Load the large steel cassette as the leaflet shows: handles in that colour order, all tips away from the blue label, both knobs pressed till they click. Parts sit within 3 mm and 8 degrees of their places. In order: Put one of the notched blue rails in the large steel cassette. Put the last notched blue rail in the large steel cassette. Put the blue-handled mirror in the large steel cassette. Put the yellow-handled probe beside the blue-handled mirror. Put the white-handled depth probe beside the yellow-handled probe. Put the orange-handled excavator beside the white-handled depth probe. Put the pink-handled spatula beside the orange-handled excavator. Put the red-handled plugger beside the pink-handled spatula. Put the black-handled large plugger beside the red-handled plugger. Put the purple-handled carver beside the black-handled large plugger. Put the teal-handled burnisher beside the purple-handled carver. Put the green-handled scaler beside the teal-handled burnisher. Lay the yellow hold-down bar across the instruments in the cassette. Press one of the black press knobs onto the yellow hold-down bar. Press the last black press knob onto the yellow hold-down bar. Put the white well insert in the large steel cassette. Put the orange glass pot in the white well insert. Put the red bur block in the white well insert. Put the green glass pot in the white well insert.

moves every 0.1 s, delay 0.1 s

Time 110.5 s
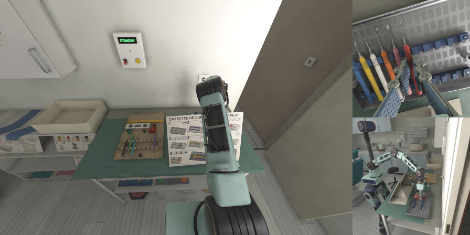C544 R564660416501600501600499503010e530556341

R500504500500500500510
R500502500500500500503
hold
R500500500
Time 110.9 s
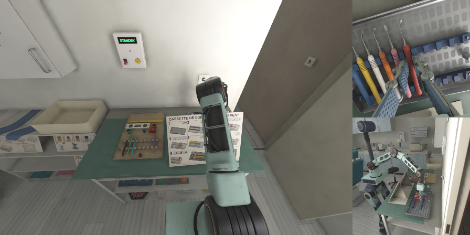C544 R564661416500600501600499503013e530557341

hold
hold
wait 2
R500492500
R498483499
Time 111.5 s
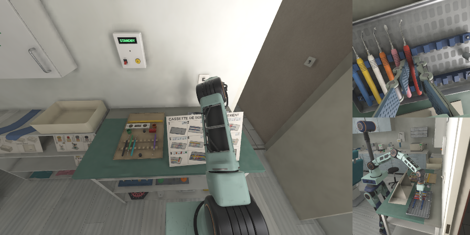C544 R564660415501600501600499503013e530556341

R487477497
R474476494e480482490
R458479492e471481488
R446485489499501500503e467481485
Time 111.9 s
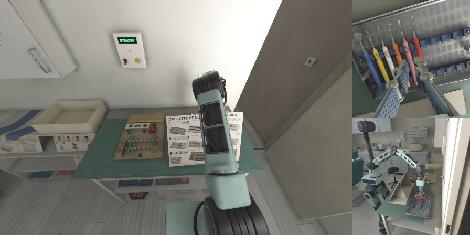C544 R554650414500600501600500503013e522548336

R441491487e466483484
R440495487e467486484
R439497488e468489484
R440498488e470492485
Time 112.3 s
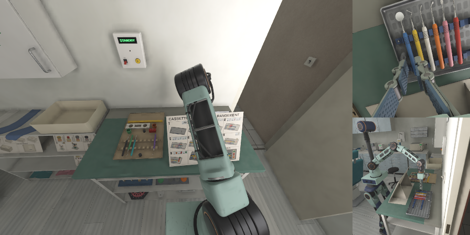C544 R527648408501600501600499502016e508541329

R441499487e472494484
R440499487e472496484
R440499486e473497484
R440499484e474498483
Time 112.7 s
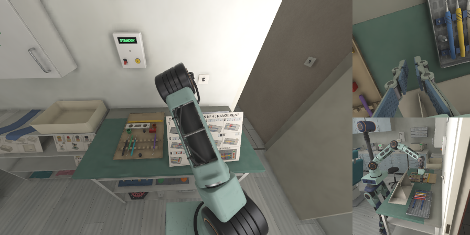C544 R501647402501600501600499502016e495539322

R442500482e475498482
R442500480e476499482
R442500478e476499481
R443500476e477500480
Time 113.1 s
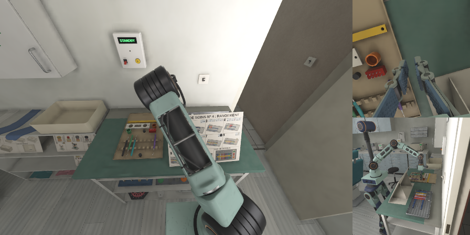C544 R479647395501600500600499502016e487539317

R444500473e478500479
R445501471e479500479
R447501470e480501479
R447502469e480502478
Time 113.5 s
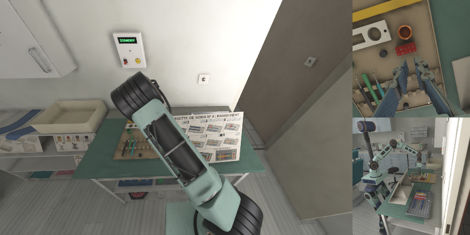C544 R452647382501600500600499502016e475539305

R448502467e481504479
R448502467e482505479
R451504469e482508481
R455506472
